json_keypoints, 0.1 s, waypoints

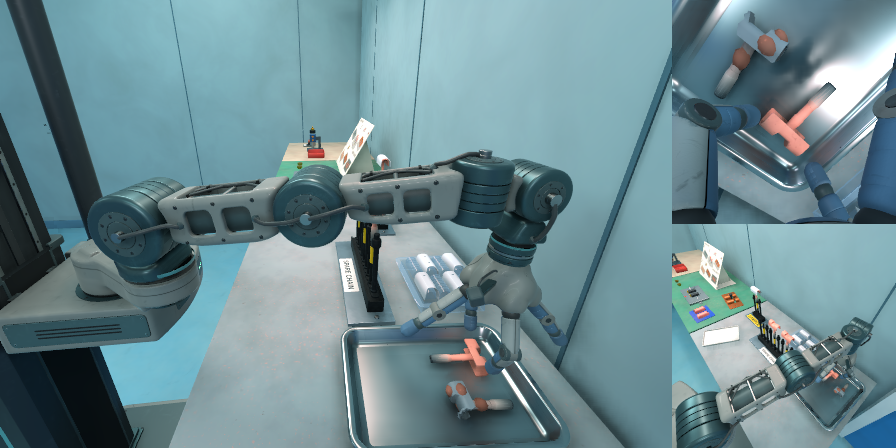R 704 -224 50, -6 1 -100, 14 99 0, 71, tips 0 -45 158, 124 0 138, 0 45 157, -124 0 138. Base. Camera 418 -592 435, 11 91 -40, 99 -12 0
{"arm": {"points": [711.4, -224.6, 169.7, 698.0, -268.6, 50.0, 710.9, -179.0, 49.9], "thumb": [0.0, -44.8, 157.9], "index": [124.1, 0.0, 138.1], "middle": [0.0, 44.8, 157.5], "ring": [-123.8, 0.0, 138.0]}, "base": [0.0, 0.0, 0.000]}

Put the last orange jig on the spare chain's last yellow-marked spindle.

{"arm": {"points": [710.5, -224.6, 150.9, 697.6, -268.6, 31.1, 709.8, -178.8, 31.1], "index": [123.6, 0.0, 138.2], "middle": [0.0, 44.9, 157.4]}, "base": [0.8, 0.0, 0.000]}
